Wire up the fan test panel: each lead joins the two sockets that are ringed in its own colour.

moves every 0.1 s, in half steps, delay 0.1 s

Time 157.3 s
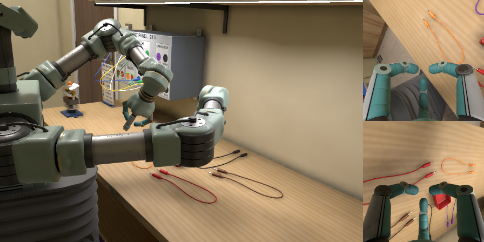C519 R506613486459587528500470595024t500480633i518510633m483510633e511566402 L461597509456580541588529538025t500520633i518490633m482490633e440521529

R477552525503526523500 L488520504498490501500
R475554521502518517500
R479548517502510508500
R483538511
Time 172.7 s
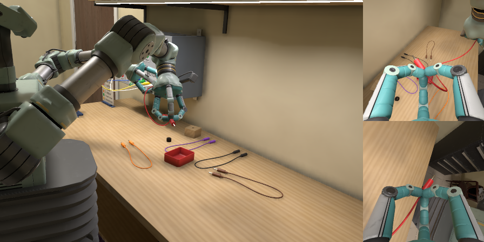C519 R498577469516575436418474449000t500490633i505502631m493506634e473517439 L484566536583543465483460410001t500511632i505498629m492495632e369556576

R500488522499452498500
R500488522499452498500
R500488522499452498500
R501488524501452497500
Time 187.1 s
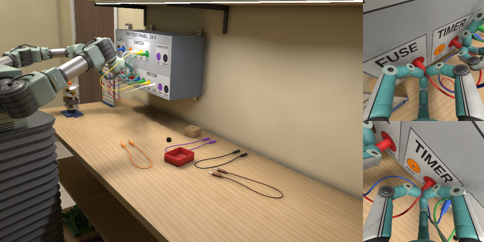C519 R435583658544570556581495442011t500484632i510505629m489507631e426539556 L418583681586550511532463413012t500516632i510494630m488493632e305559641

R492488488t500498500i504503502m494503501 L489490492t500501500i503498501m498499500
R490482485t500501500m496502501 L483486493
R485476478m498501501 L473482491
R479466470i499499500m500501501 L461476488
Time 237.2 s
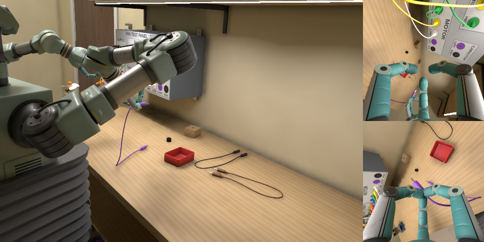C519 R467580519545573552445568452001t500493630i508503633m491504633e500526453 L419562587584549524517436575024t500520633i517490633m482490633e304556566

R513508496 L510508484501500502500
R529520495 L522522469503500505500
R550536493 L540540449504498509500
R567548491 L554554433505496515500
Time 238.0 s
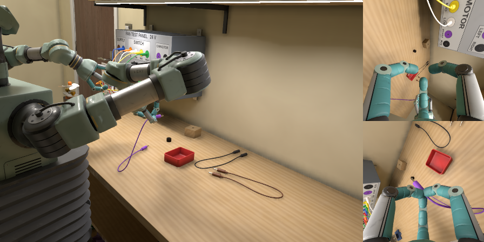C519 R484593518545573552445568452001t500493630i508503633m491504633e509537445 L432577572576559528524434571024t500520633i517490633m482490633e317553571

R599574489 L571574409512492534500e665446503
R599576489 L571574409513494536500e678452490
R598574490 L572574411515492535500e686456475
R593572490 L571576414515494535500e687464459
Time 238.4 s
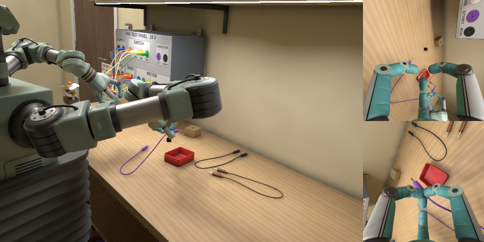C519 R501606516545573552445568452001t500493630i508503633m491504633e517550433 L444590557562570536534435568024t500520633i517490633m482490633e343544572

R580560490 L570582416514494533500
R563546491 L569588423511494532500
R544532494 L568598435509494527500
R528520497 L563604451509496522500
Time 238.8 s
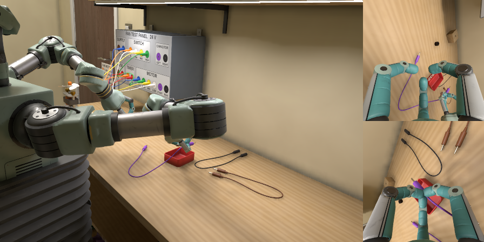C519 R514617515545573552445568452001t500493630i508503633m491504633e519560424 L456605543545577544544438564024t500520633i517490633m482490633e375540564

R515510499 L550598475505498515500
L536586496504498509500
L521564510
L512544512
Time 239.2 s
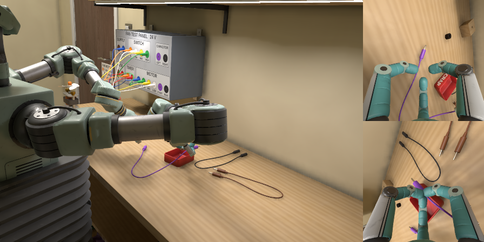C519 R518619515545573552445568452001t500493630i508503633m491504633e520562421 L464621539537580548549440563024t500520633i517490633m482490633e393548556

L504522509500500500500
hold
hold
hold
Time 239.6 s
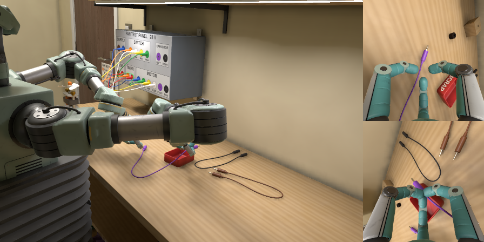C519 R517619515545573552445568452001t500493630i508503633m491504633e520562421 L466626541537580548549440563024t500520633i517490633m482490633e395552556

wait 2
R496496500 L496496500
R495496503 L495496503
hold
L496496502
hold
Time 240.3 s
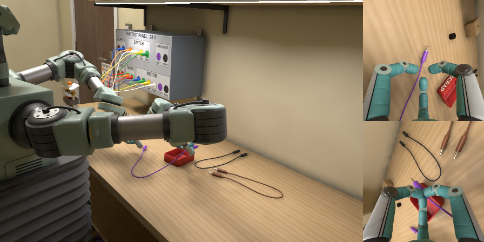C519 R517619515545573552445568452001t500493630i508503633m491504633e520562422 L465626541537580548549440563024t500520633i517490633m482490633e395552556

R497498499
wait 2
L501502502500494500500
L505508506500486500500
L511514508500476500500
L513516509500468500500
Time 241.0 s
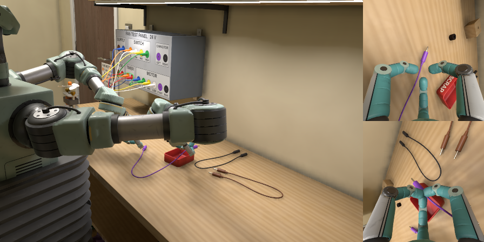C519 R517619515545573552445568452001t500493630i508503633m491504633e520562422 L466626542535580549547440564024t500520633i517490633m482490633e396553556

L513516509500464500500
L512516510502460499500
L510516511502458499500
L511518513502458499500
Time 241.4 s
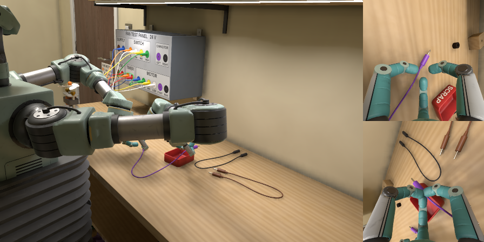C519 R517619515545573552445568452001t500493630i508503633m491504633e520562422 L468629544525580555534440572024t500520633i517490633m482490633e402555551

L510520515500464500500
L506524517499470498500
L504520516499480498500
L500518513t500498500i497502500m502501500
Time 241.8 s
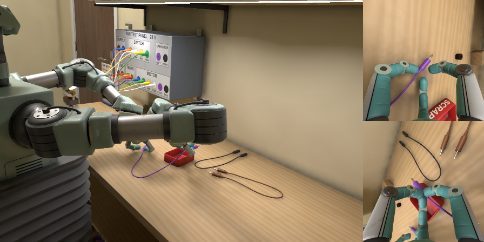C519 R517619515545573552445568452001t500493630i508503633m491504633e520562422 L470633546512580559517440578024t500520633i517490633m482490633e408559547

L500510509t500495500i495503500m504503500
L498506505m504503500
Lt500496500i495503500m504502500
Lt500496500i495503500m505502500
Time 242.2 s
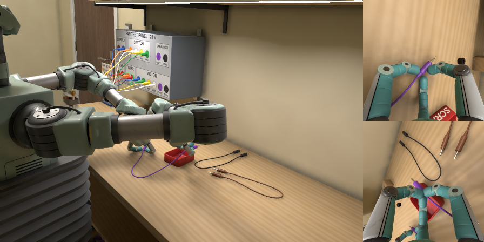C519 R517619515545573552445568452001t500493630i508503633m491504633e520562422 L470636548510580559513440579016t500516633i513492633m485492633e408562546

Lt500496500i495503500m505502500
Lt500495500i495503500m505502500
Lt500498498i495502496m504502497
Lt500498497i494503494m505502495
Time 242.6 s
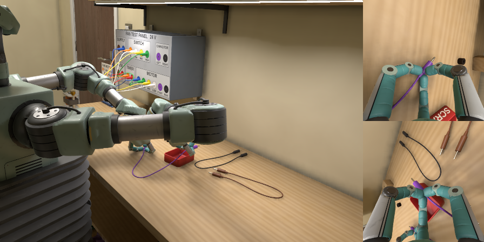C519 R517619515545573552445568452001t500493630i508503633m491504633e520562422 L470636548510580559513440579009t500512633i510495635m488494634e408562547

L498496501t500499498m505502495
R497496499 L498488501
R497484499 L497476499i495502496m506502496
R496466497 L497466499t500499500i494502496
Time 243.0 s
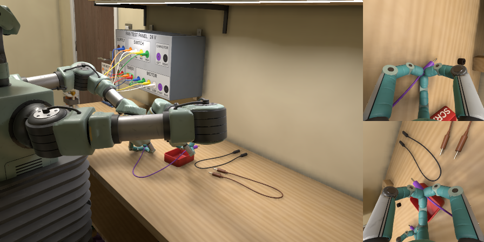C519 R517619515545573552445568452001t500493630i508503633m491504633e520562422 L470636548510580559513440579006t500511630i509496632m489495632e408562547

R496442500e496468497 L497452499t500498500i493502496m507503496
R496422500e494458496 L497436499t500496498i492503495m507503495
R492400506503500501500e491450500 L496410500t500496498m508504495
R486386512504502503500e489448505 L493388504t500496498i491504494m509503494
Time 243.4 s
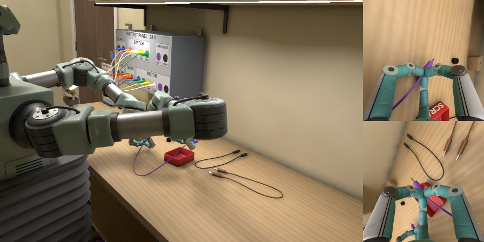C519 R517612515545573552445568452001t500493630i508503633m491504633e519558421 L470629548510580560513440579003t500509630i508497632m490496631e407557547

R470382530508502507500e486444522 L487372513503506496500t500496498i490504493m510504494
R452392548512504510500 L477368525505514493500t500496498i489505492m511504493
R434416570514504511500 L467374541507522488500t500495497m511505492
R421444584515504513500 L457382553507528483500i487506491m512505491
